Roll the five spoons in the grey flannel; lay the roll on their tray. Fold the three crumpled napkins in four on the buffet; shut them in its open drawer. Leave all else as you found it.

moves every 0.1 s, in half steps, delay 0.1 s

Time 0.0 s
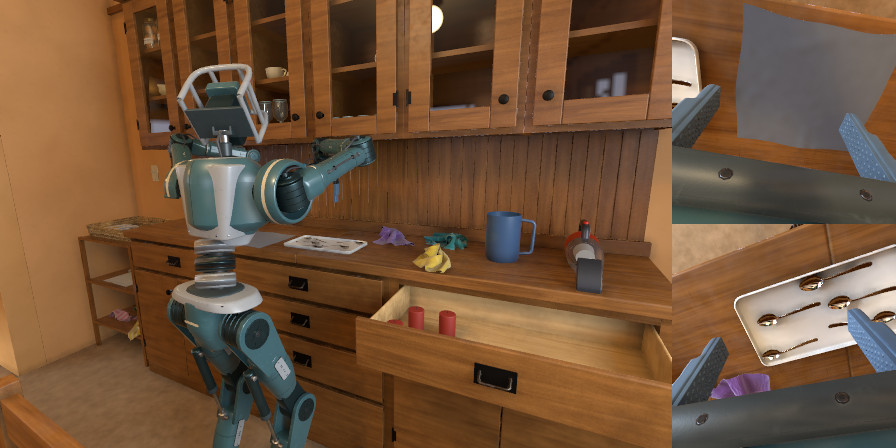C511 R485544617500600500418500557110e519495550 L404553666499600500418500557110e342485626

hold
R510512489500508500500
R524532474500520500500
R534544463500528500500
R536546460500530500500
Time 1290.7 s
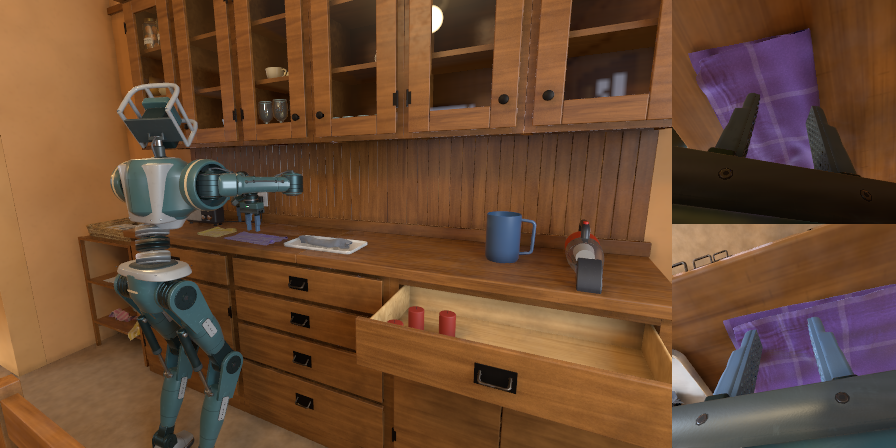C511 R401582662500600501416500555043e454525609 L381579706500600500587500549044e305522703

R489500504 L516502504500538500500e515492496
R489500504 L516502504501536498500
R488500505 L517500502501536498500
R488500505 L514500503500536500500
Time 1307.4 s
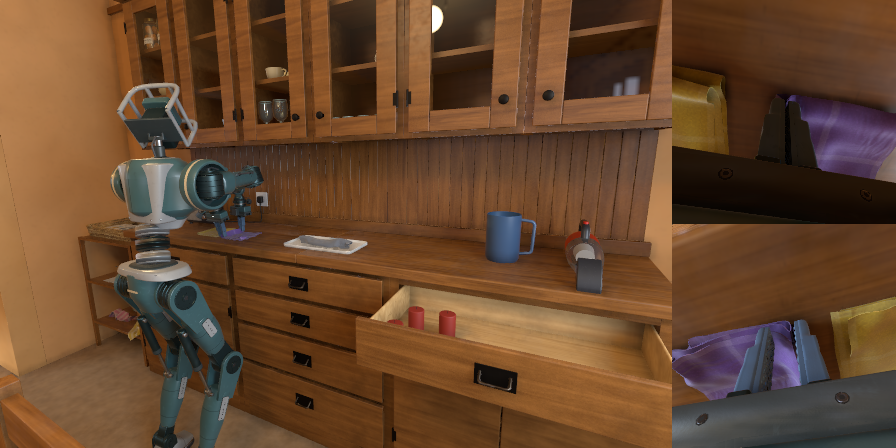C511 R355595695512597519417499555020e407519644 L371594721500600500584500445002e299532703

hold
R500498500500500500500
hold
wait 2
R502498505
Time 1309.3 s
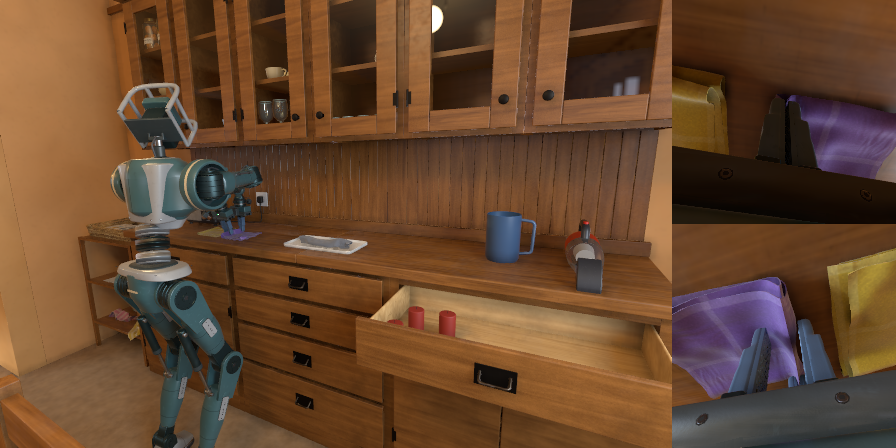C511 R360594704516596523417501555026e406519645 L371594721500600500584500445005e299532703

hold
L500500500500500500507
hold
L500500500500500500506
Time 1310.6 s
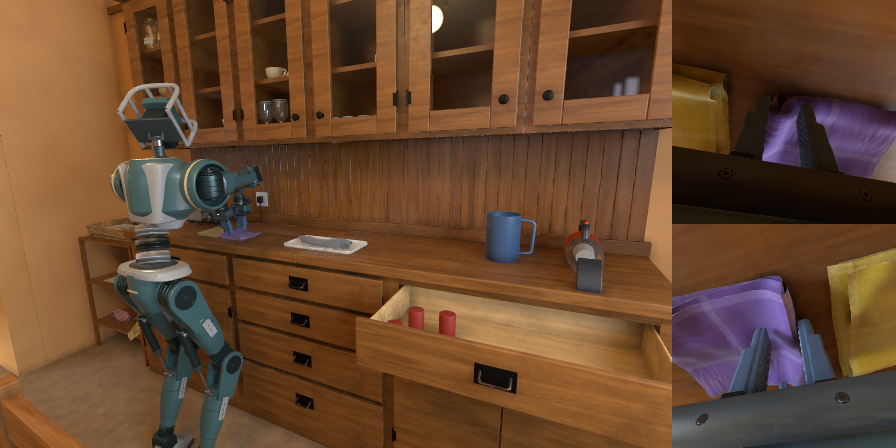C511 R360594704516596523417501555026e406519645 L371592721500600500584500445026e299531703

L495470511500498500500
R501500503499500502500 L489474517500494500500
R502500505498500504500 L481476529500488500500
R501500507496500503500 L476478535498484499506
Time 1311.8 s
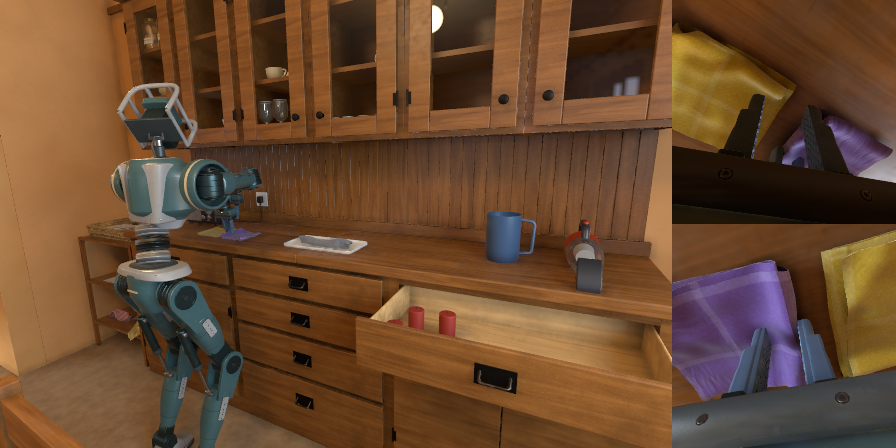C511 R361594706510598515417500555026e405521645 L357580733500600500599500484036e287526705

R502500505494500504500 L463492511500464500500
R502500505494500504500 L464494509500466500504
R503500504496500504500 L468496506500466500500
R501500503496500503500 L473498504499464502500
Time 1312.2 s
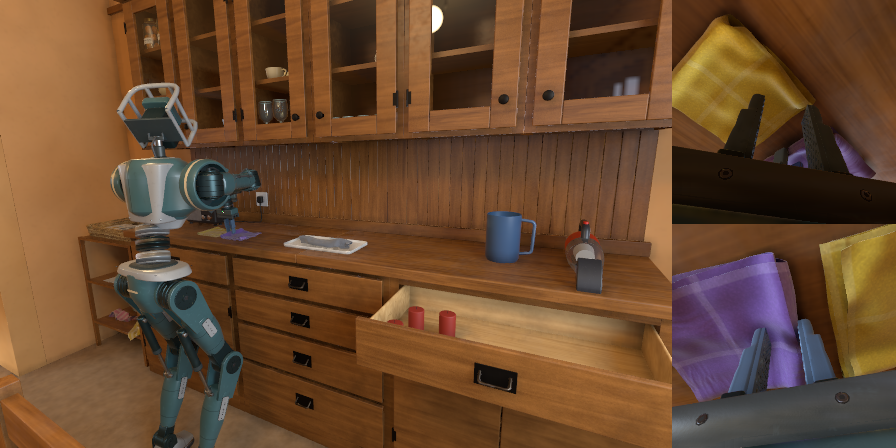C511 R362594708507599510417500555026e404523645 L349579735501600500599499511038e280524704

R501500503496500503500 L478498500497464501500
L481498497498464499500
R502500501497500501500 L481498497500464500500
R502500501497500501500 L483498498500464500500
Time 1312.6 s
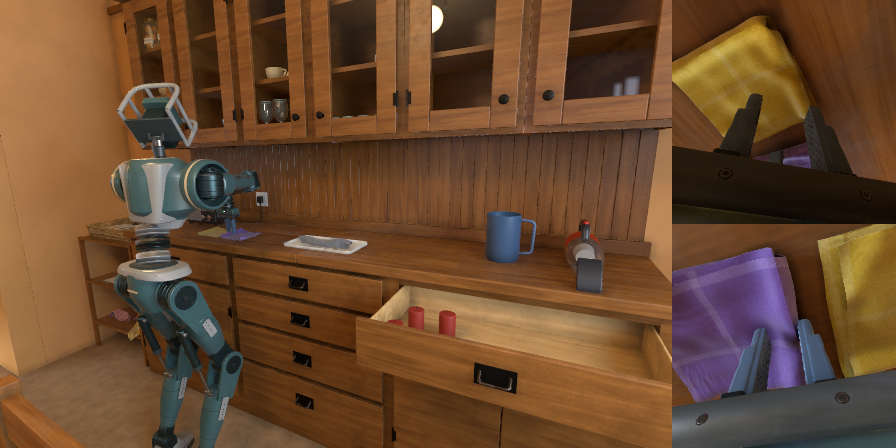C511 R362594708505600507416500555026e404523645 L344578735501600500593500537040e276525703

L483500498500464500500
R500502500499500502500 L483500498500464500500
R500502500496500503500 L483498498500464500500
R501500503 L484498496500468500500
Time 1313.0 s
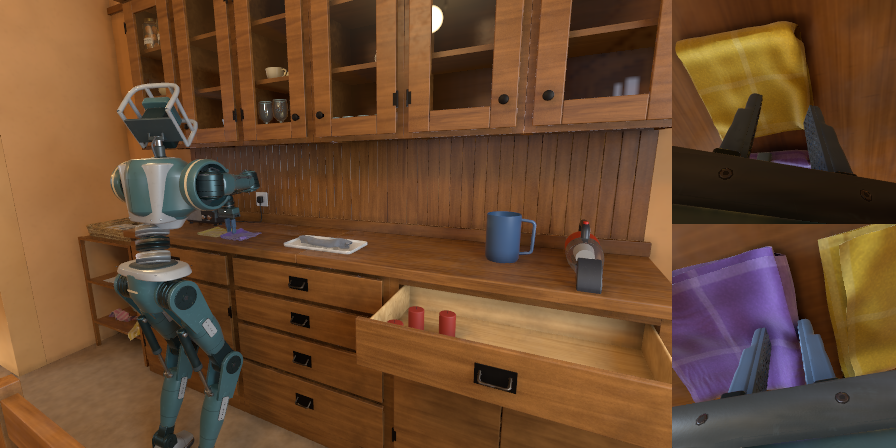C511 R362594708504600506416500555026e403524645 L340578735500600500579500561040e272525703

L489500499500480500500
hold
hold
hold
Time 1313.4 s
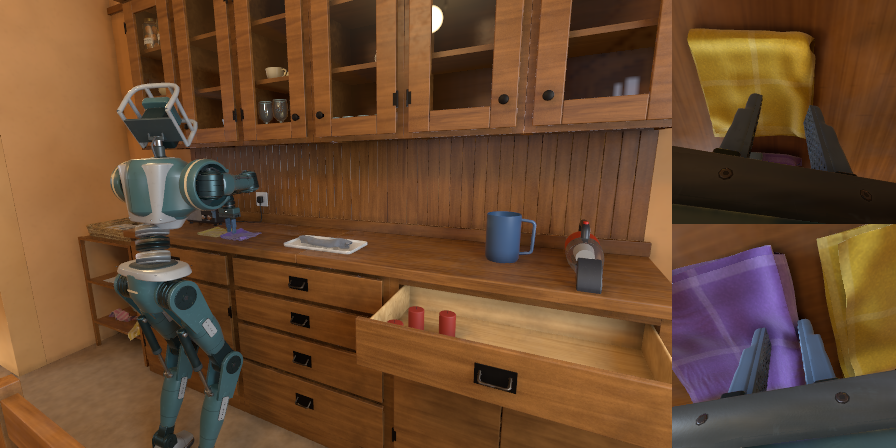C511 R362594708503600505417500555026e402524645 L338578735501600500569499573040e270525702

R500500500499500502500 L495500497499486502500
L487498495499470502500e492494498
R502502501497500501500 L484498496499464502500e484490496
R502502501497500501500 L483498498500464500500
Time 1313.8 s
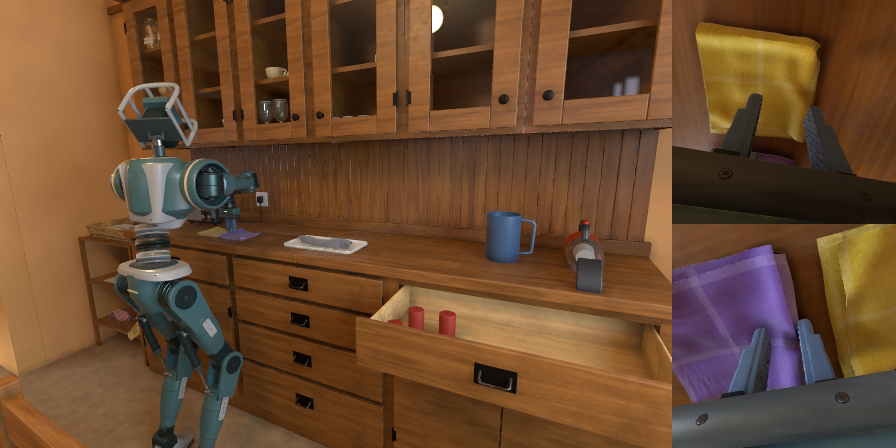C511 R362594709502600504416500555026e403524645 L336577734500600500558500582040e269525702

R500500500497500501500 L481500497498464499500
R502496501497500501500 L483498498498464499500
R500500500496500503500 L481500497500464500500
R499502502 L481498497500464500500
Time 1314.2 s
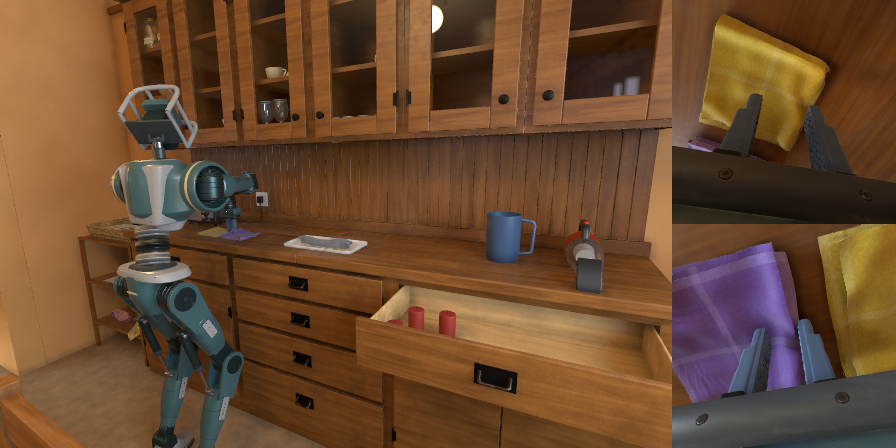C511 R363594709501600502416500555026e402526645 L332577734500600499533501594040e265524701

R499502502499500502500 L483498498500464500500
R500502500497500501500 L484500496500464500500
L487502495500464500500
L487502494500464500500
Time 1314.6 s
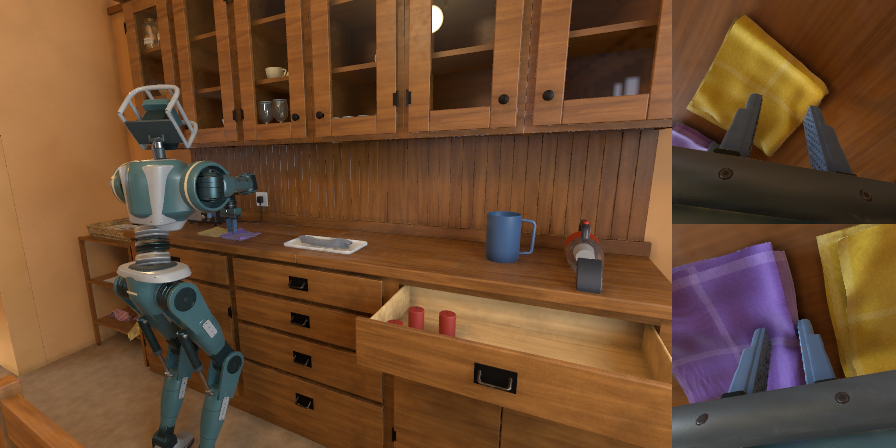C511 R363594709500600500417500555026e401526645 L329577733500600500507500600040e262525700

L489502495500464500500
L489502495499464502500
L490504493499466502500
L490504493500466500500
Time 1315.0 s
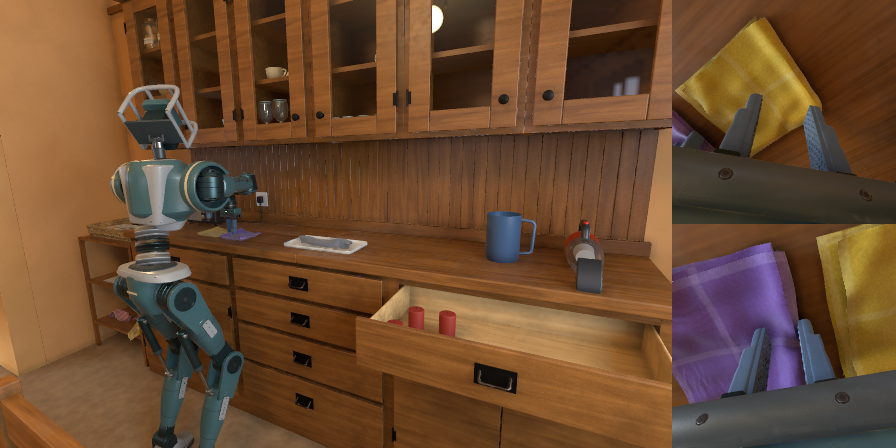C511 R363594709500600500417500555026e401526646 L326578732499600500479500598040e259525699

R500502500 L489502495500464500500
L489502495500464500500e489494495
L490504493500464500500
L490504493500464500500
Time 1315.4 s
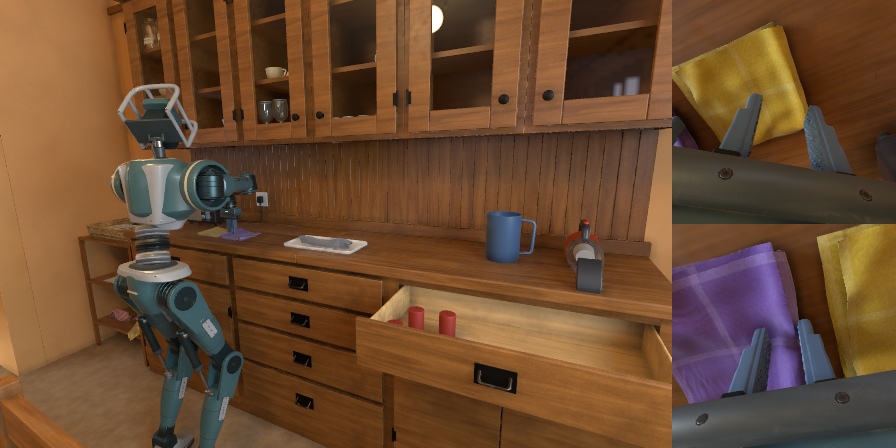C511 R363594709500600500417500555026e401526645 L324578730499600500454500589040e257525698

R500502500 L490504493498464499500
L490502493498464499500
L490502493500464500500
R500500500 L489502495500466500500
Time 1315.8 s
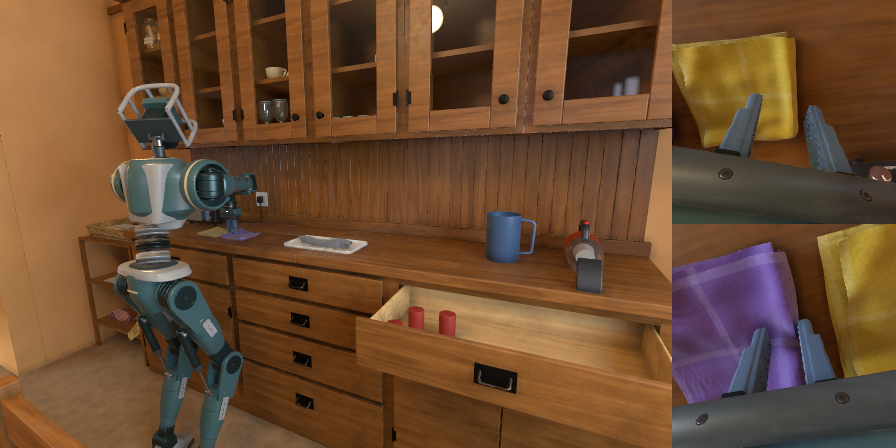C511 R363595709500600500417500555026e401526645 L322579729500600499432500573040e254525696

L489502495500468500500
R499502502 L492502494500470500500
L494502495500478500500
L495502497500484500500
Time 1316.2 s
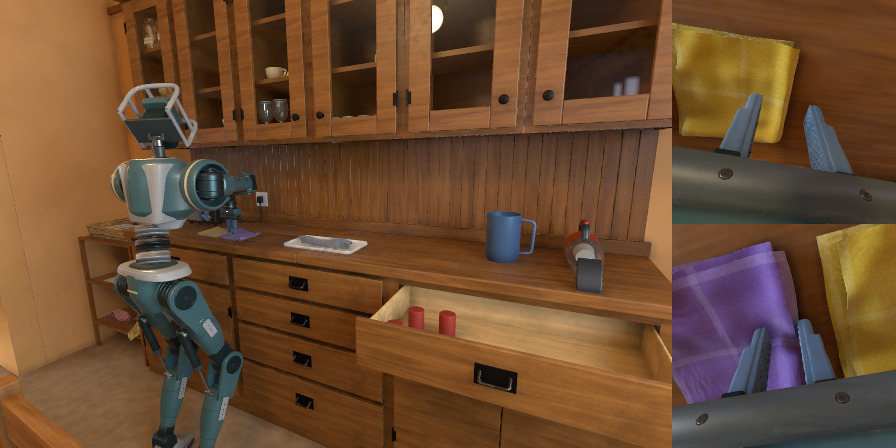C511 R362595709500600500417500555026e400526646 L320579728500600500416500555040e252525695

hold
hold
hold
R500502500
R502504501
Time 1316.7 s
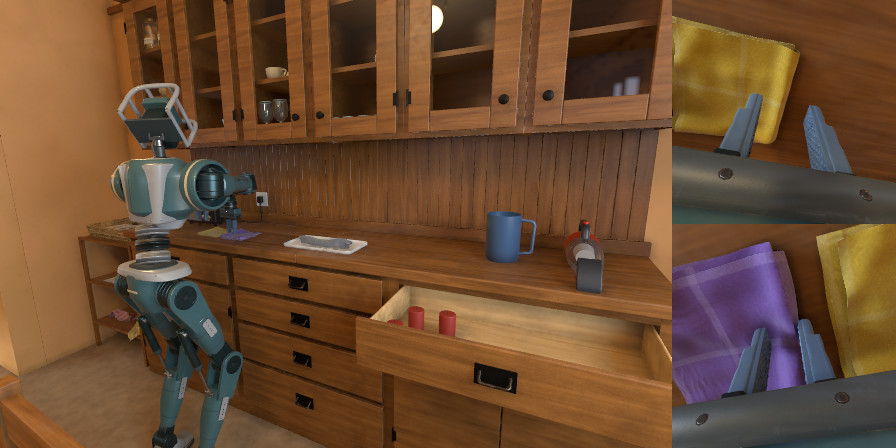C511 R362595709500600500417500555026e400526646 L319579727500600500414500551040e252526695

R502506501
R501506498502500501494
hold
R504500497500500500490
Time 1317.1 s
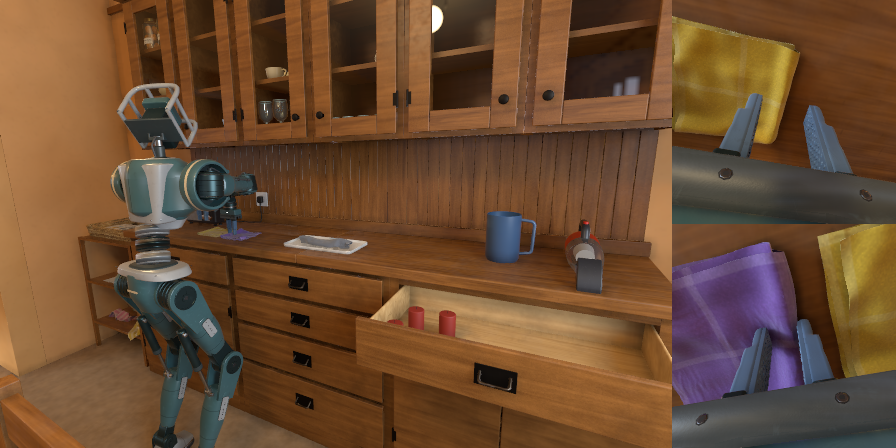C511 R363596709500600501417499555021e401527645 L319579727500600500414500551040e252526695

R505500498
R506500496500500500493
R504500496
R504500497500500500495
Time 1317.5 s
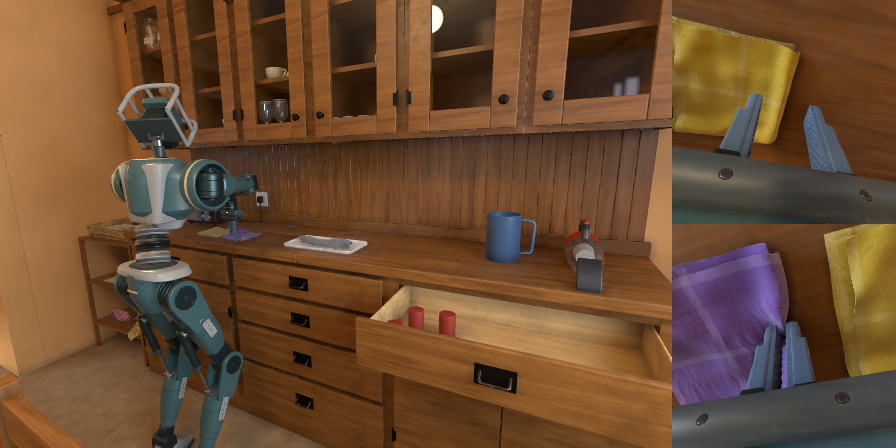C511 R364596708500600501417499555006e402527645 L319579727500600500414500551040e252526695

R504500497
hold
hold
hold
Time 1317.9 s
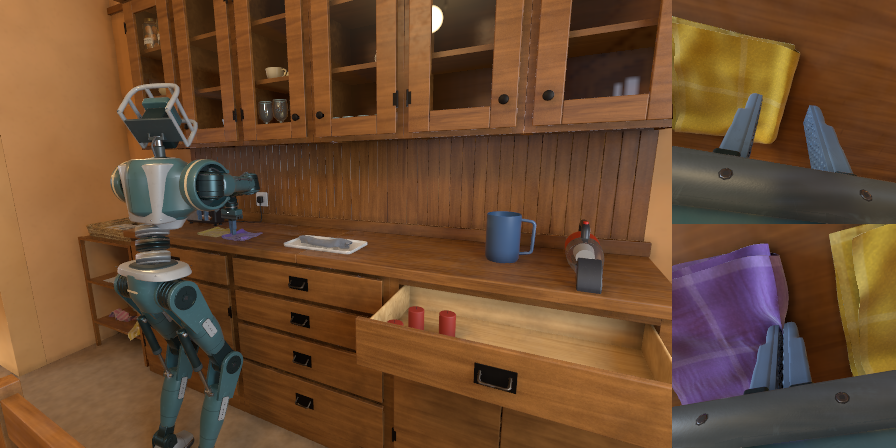C511 R364596708500600501417499555002e403526645 L319579727500600500414500551040e252526695

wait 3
L503504504500500500503
L505508507
L510514512498500499500
L514520516499502497500
L519528521498502495500
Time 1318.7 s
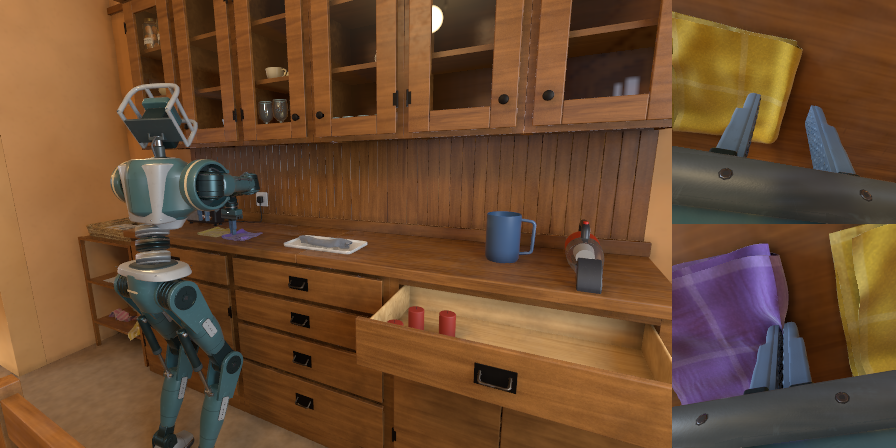C511 R364596708500600501417499555002e403526645 L320581729500600499414500551043e253526696

L520532523498502495500
L513536518
L506538510499502497500e508508502
L503536504e503508499
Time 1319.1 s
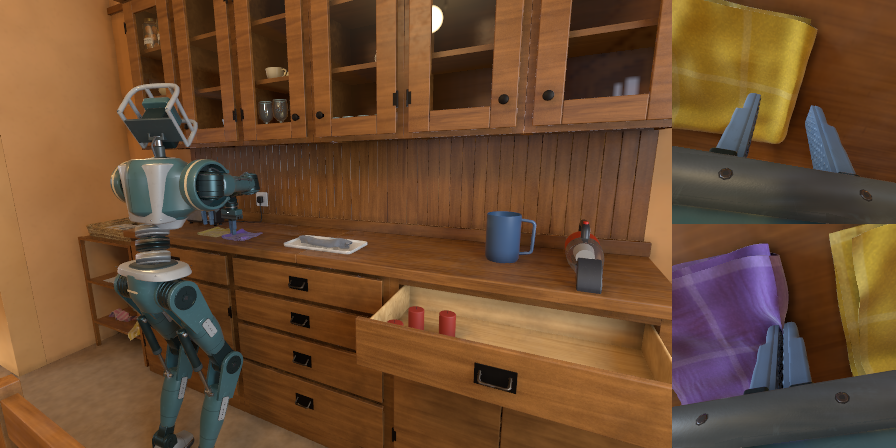C511 R364596708500600501417500555002e403526645 L324588733503600498415504552043e257529697

L500532500499500497500e502504501
L501526498e500506500
L500514500
hold
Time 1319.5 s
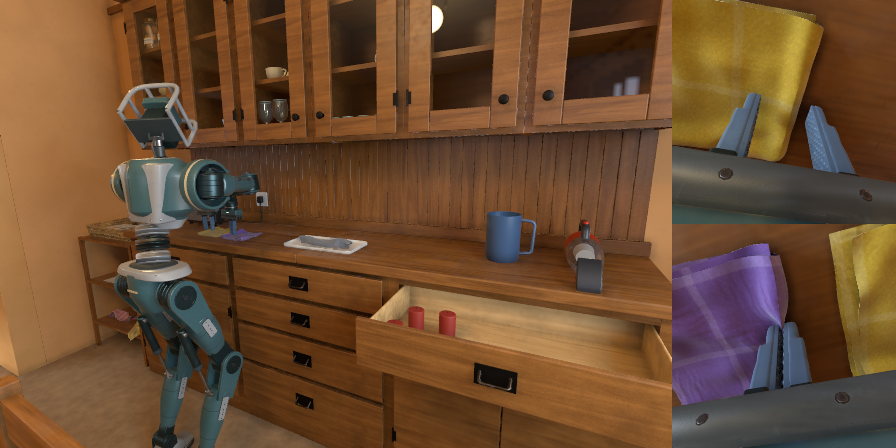C511 R364596708500600501416499555002e403526645 L324595733504600497415505552043e257530697

hold
L500500500
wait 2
L500502500
L500504500
L502506501
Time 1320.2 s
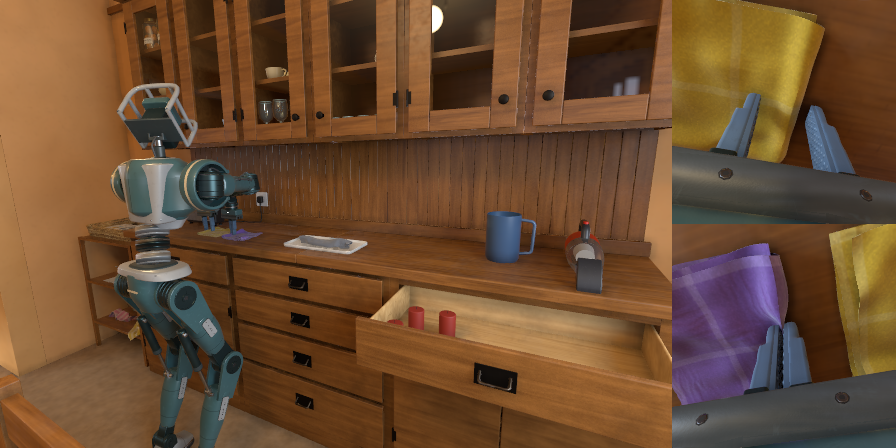C511 R364596708500600501417499555002e403526645 L324596733505600497415505552043e257531697

hold
L500504500
L500504500
L500506500
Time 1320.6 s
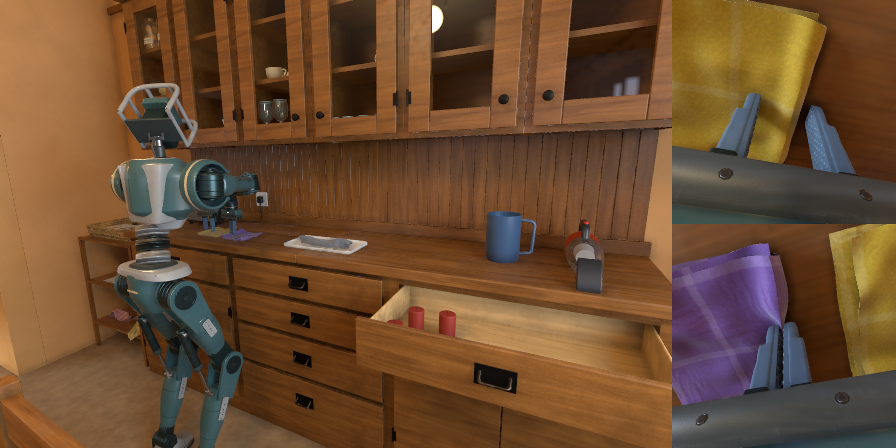C511 R364596708500600501417499555002e403526645 L324597733505600497415505553043e258531697

L500506500
hold
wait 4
L500506500500500500500
L497506501501500503500
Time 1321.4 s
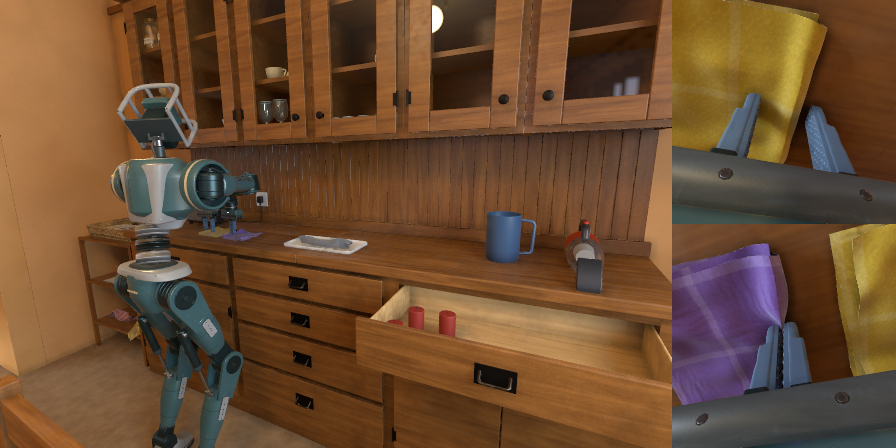C511 R364596708500600501417499555002e403526645 L324597733504600497415505552043e258531697

L497508501501500503500
L497506501
L498506499500500500495
hold
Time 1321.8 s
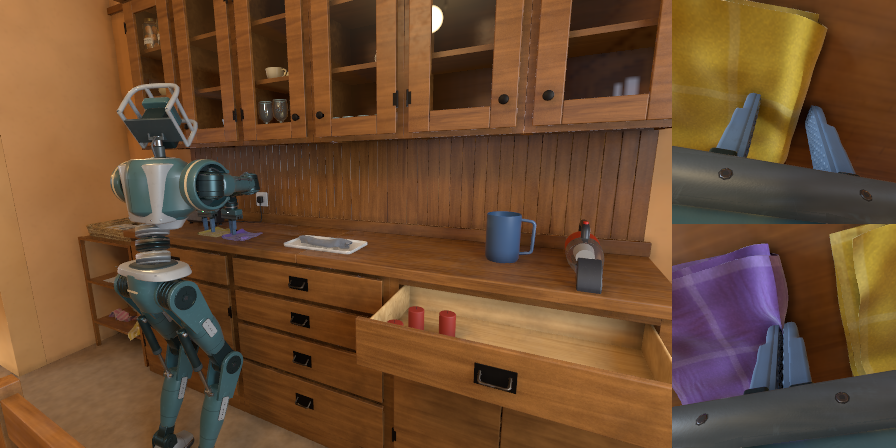C511 R364596708500600501417499555002e403526645 L324597733503600498415504553043e258531698

L501506498500500500491
L501506498
L504506497500500500491
L504506496
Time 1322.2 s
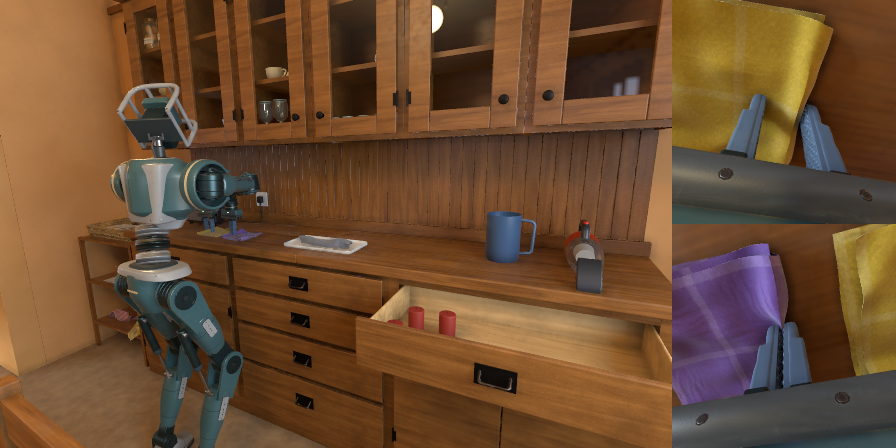C511 R364596708500600501417499555002e403526645 L325597733504600498415504553029e258531697

L504506497498500499497
L504506497
L504506497498500499493
L504506496
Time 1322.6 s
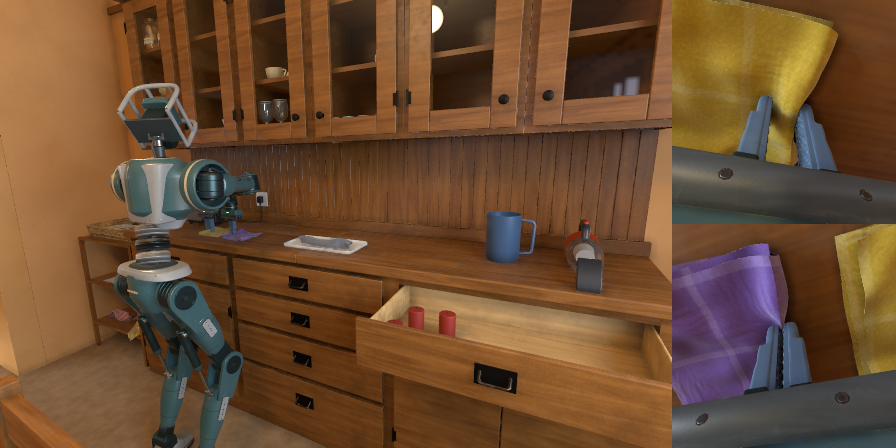C511 R364596708500600501417499555002e403526645 L326597732505600497415506553018e258532698

L504506497498498499496
L504506496
L504506496498500499494
L504506496497500496500
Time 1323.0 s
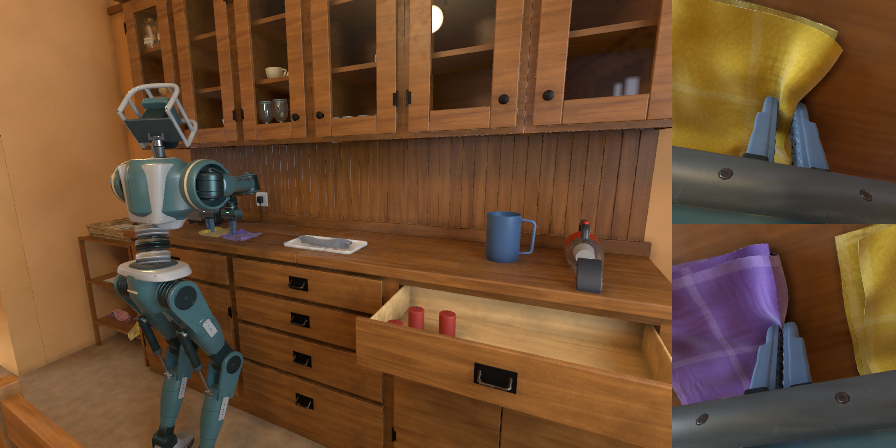C511 R364596708500600501417499555002e403526645 L327597732506600497415507552010e259532698

L504506496497500496495
L504504496498500499495
L504506496
L504506497
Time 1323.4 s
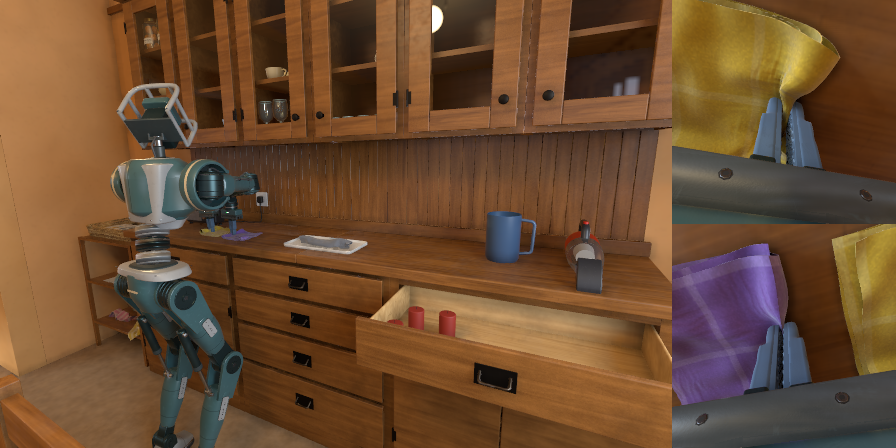C511 R364596708500600501417500555002e403526645 L328597731508600495415509552006e259532698

hold
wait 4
R502496501 L501500498
R503488499 L501494498
R504478497 L504482497501500503500
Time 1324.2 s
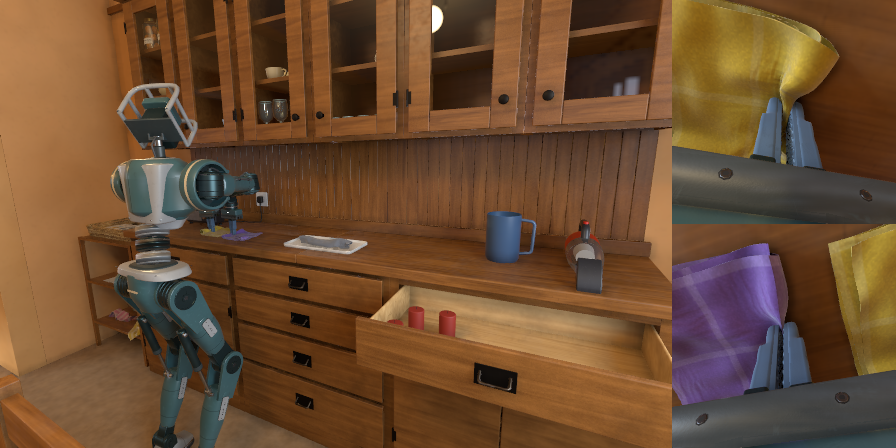C511 R364596708500600501417500555002e404526645 L328597731508600495415509552003e259532698

R504470496 L504470496503500504500
R506466492 L503464495504500506500
R507464490 L502464492506500510500
R509466487 L504464491507502508500
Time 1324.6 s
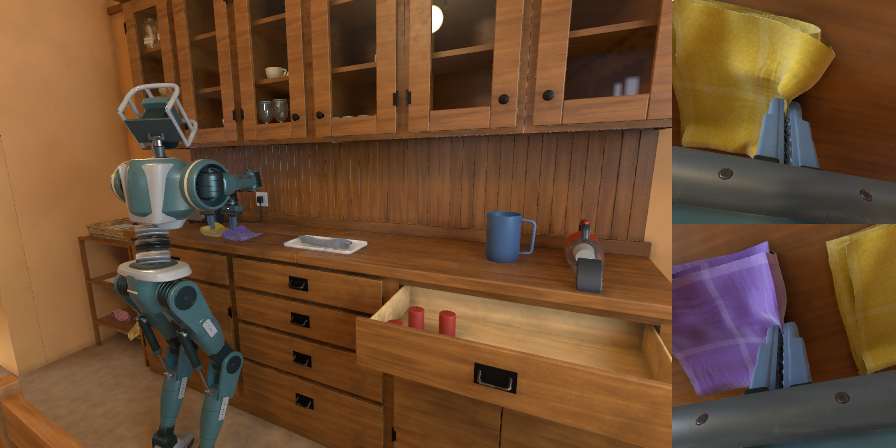C511 R365590707500600501417499555002e406523644 L329592730505600497415506552003e259530698

R511466483 L504466488504502506500
R513470479498500499500 L504466488
R516472477 L505470485
R516476477 L505472487
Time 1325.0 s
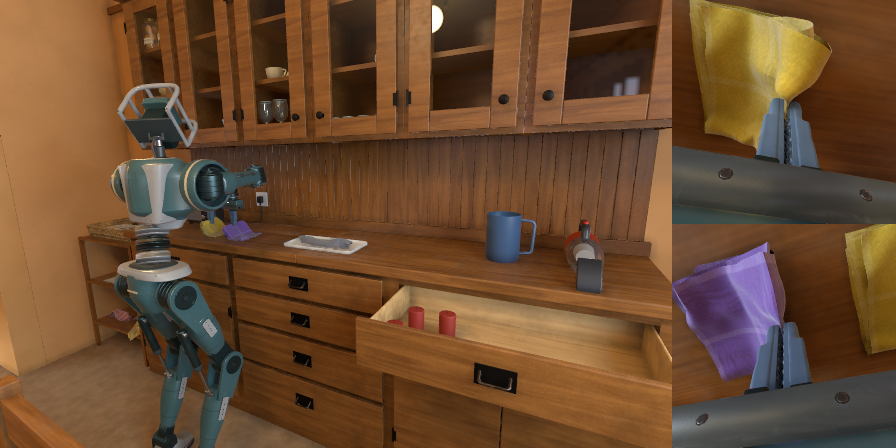C511 R368582703500600500417500555002e412518643 L330584728500600500415500553003e260528699

R514478480 L505474487
R510484485 L503480490
R507488490 L503488495
R504494496 L501494498
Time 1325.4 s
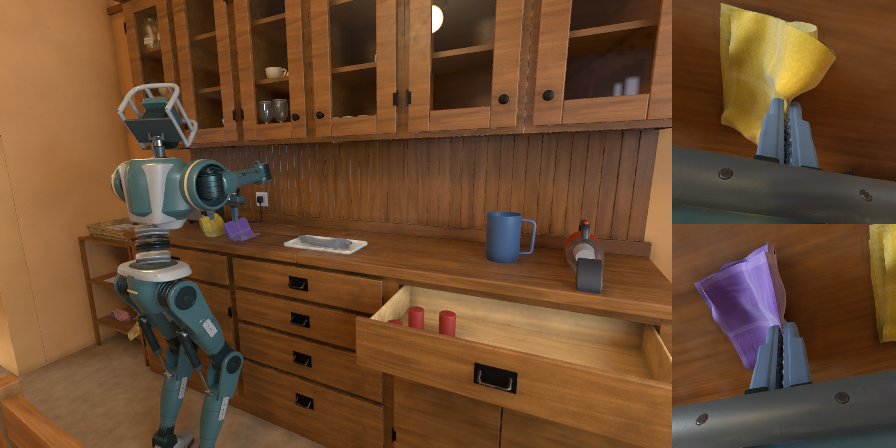C511 R370578699500600500417500555002e417515641 L331578725500600500415500553003e260526699

hold
L500500500
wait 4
L501498498
L503494495
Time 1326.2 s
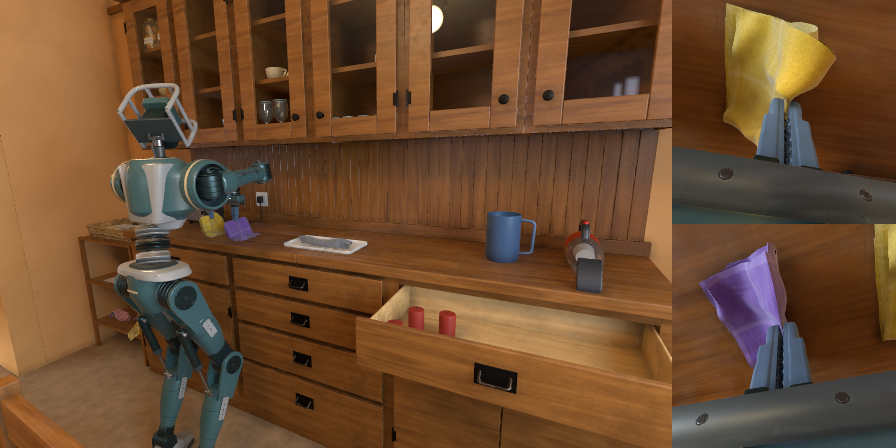C511 R371577698500600500417500555002e418514640 L331578725500600500415500553003e260526699

L503490495
L501490494
L500494496
hold
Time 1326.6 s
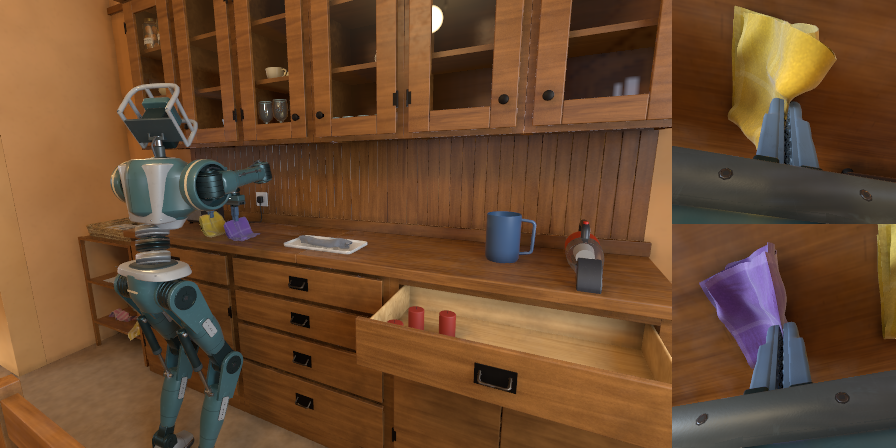C511 R371577698500600500417500555002e418514640 L331576723500600500415500553003e260525699

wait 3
R502496496 L501496498
R504490493 L502492496
R506480487500498500500 L504484491500498500500
R509474482 L505478487
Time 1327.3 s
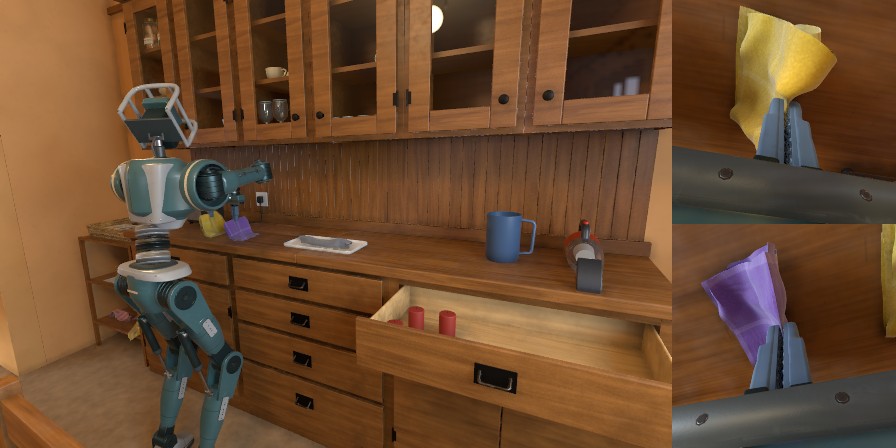C511 R371576698500600500416500555002e419514640 L331575723500600500415500553003e260525699

R512468477 L504474484e502486501
R511466474499498502500 L503472481e496482500
R511468470 L502472474
R512472468498498499500 L500472469
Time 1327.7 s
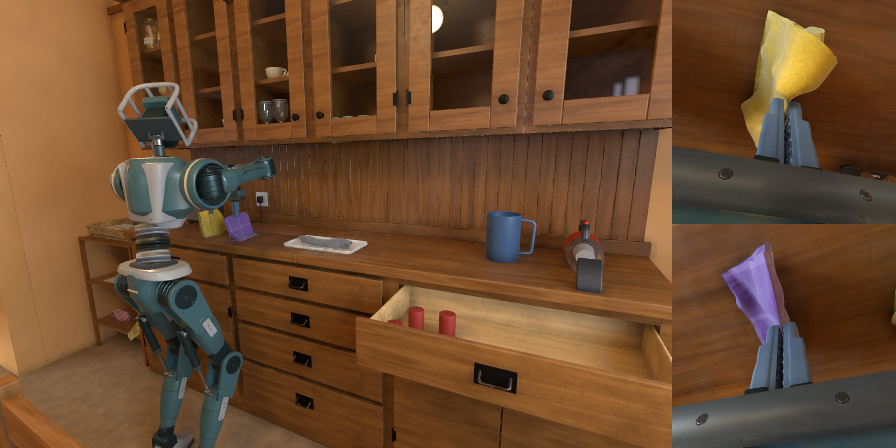C511 R373569693500600500416500554002e424510637 L332570720500600500415500552003e260522699

R512470468e525472481 L501470467
R511476465500496500500 L499474466
R512478463 L497476465500498500500
R510480462498498499500 L497480467
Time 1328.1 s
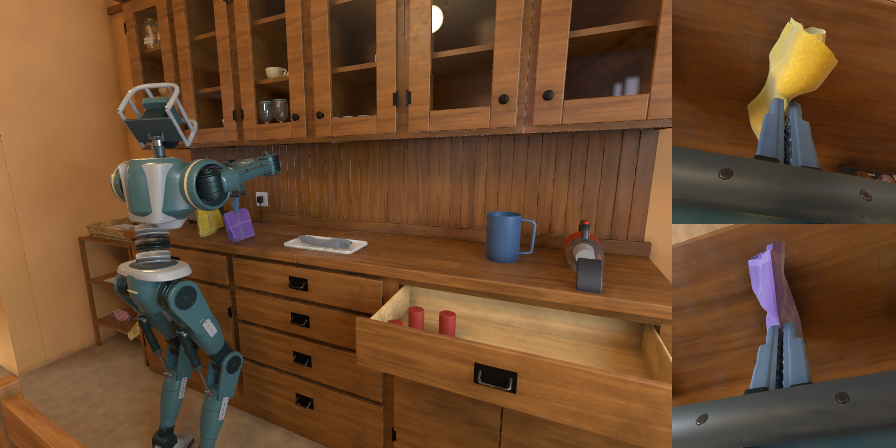C511 R376563686500600500415500552002e430505633 L332563713500600500415500552003e259519699

R509480464498498499500 L496480469500498500500
R509482469 L496484471
R507488477 L496488480
R505492485 L499492488
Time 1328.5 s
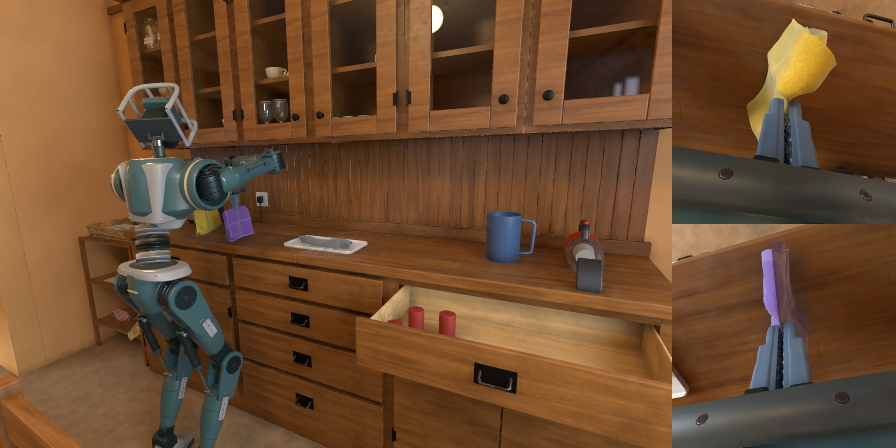C511 R378559678500600500414500551002e435503629 L331559706500600500414500551003e258518698

hold
L501500498
L501500498500498500500
hold
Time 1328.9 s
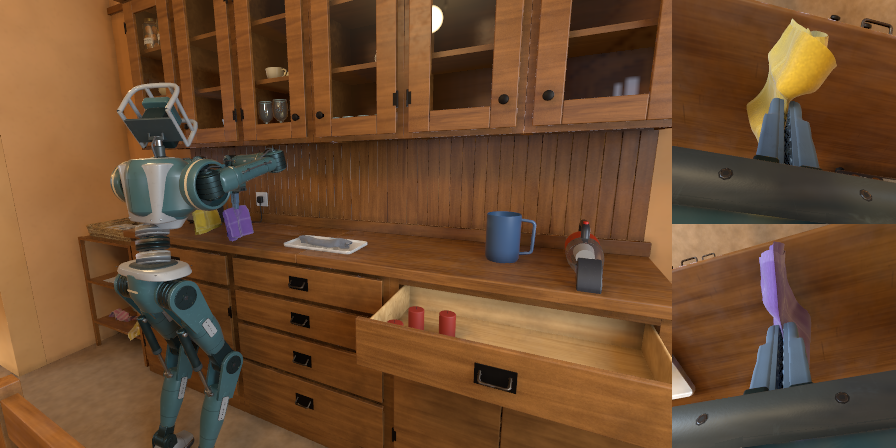C511 R379558676500600499414500551002e436502628 L331558704500600500414500551003e258518698

L500500500
hold
hold
hold
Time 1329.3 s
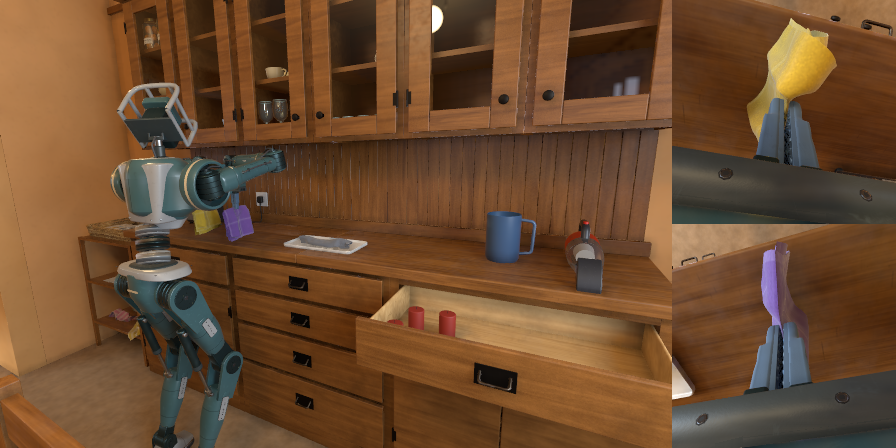C511 R379558676500600499414500551002e436502628 L331558704500600500413500550003e258518698

hold
hold
hold
hold
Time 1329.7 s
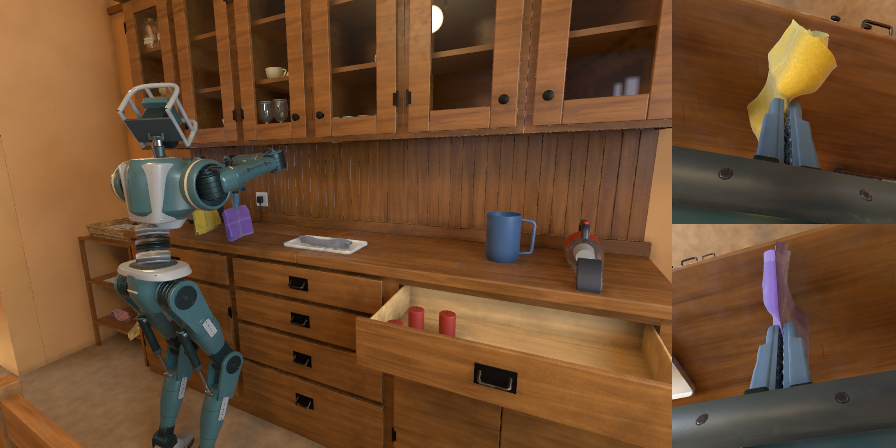C511 R379558676500600499414500551002e436502628 L331558704500600500413500550003e258518698

hold
hold
hold
R504498496 L504498497
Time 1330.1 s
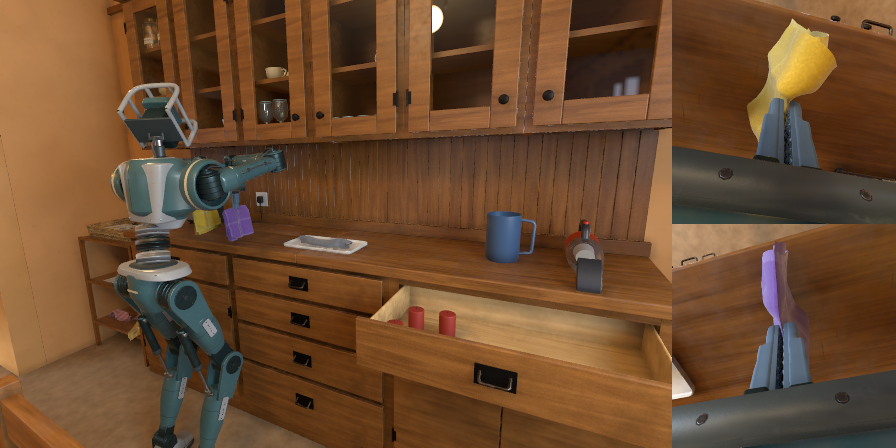C511 R379558676500600499414500551002e436502628 L331558704500600500413500550003e258518698

R512498490 L507496495
R522496484 L513494488
R530494480500498500500 L517494484
R537492476 L522492484
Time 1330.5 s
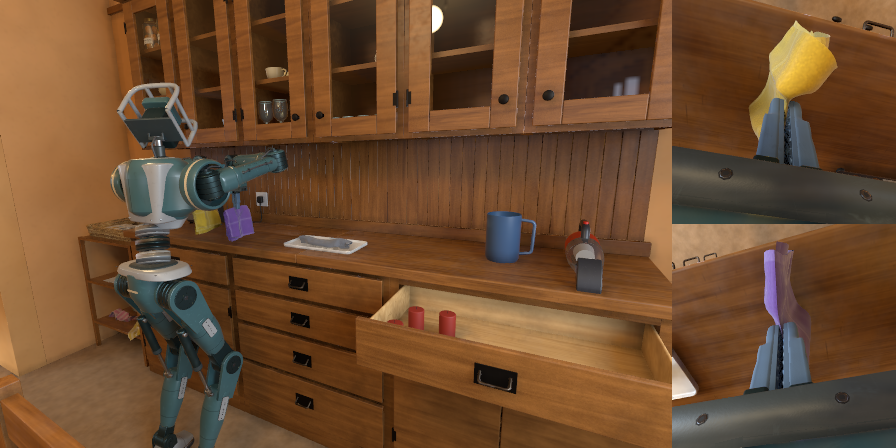C511 R381558674500600500414500551002e438502626 L333558703500600500413500550003e259517699

R540492473 L524492483
R541492471 L523492480
R541490471 L524492479
R539490471 L523492480
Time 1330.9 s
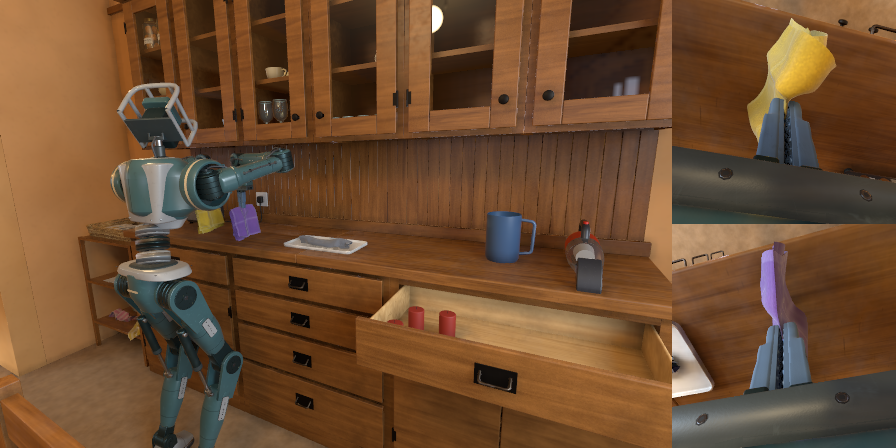C511 R389556669500600500414500550002e445502618 L338556699500600500413500550003e264517701

R539492471 L523492480
R541492471 L523490480500502500500
R541492471e527494455 L523490480
R541492471 L525492481
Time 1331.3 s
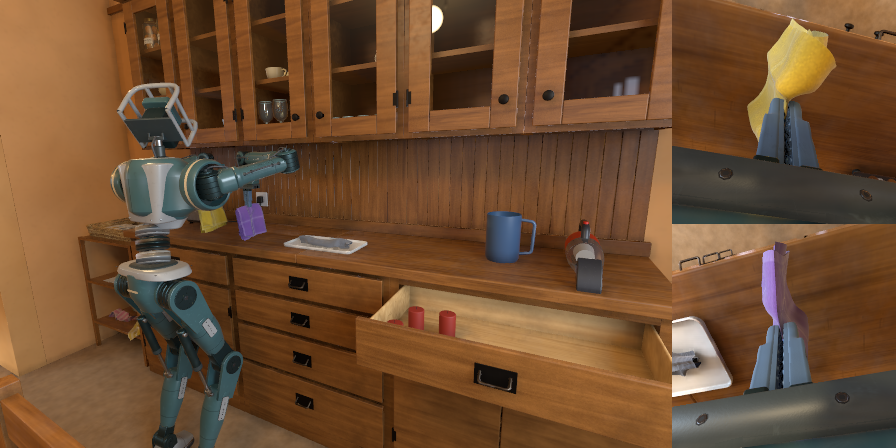C511 R398554662500600500414500550002e452502610 L343554695500600500414500551003e270516702

R539492472 L523492480498500499500
R537492476 L522492482
R533494479 L519494485
R525494481501500498500 L514494489
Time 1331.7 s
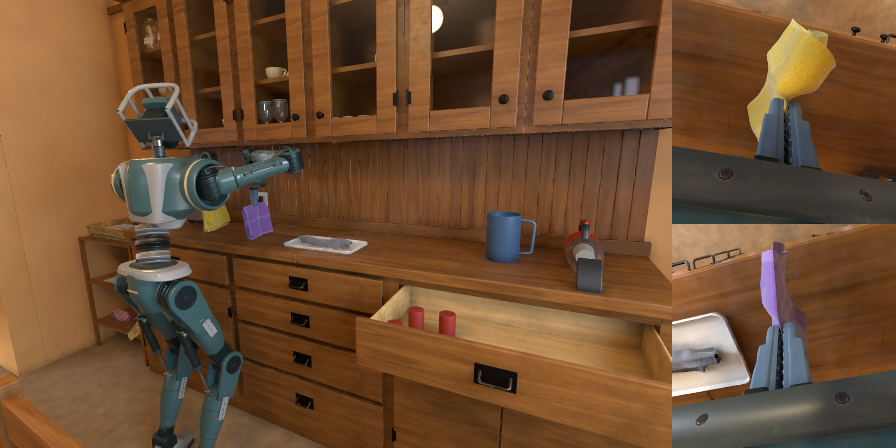C511 R407552656500600500414500550002e457502600 L348552690500600500414500551003e276514703

R515496488 L511496492
R507498495
hold
hold
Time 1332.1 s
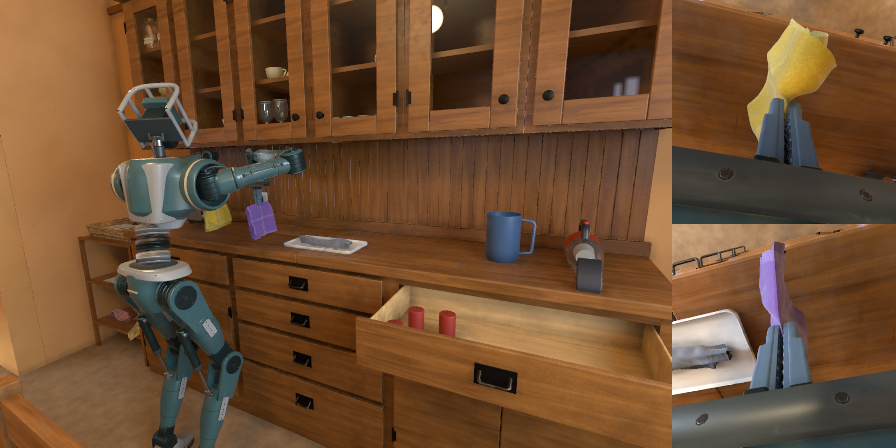C511 R411552653500600500414500550002e459503596 L350551689500600500414500551003e279514704

hold
hold
hold
hold
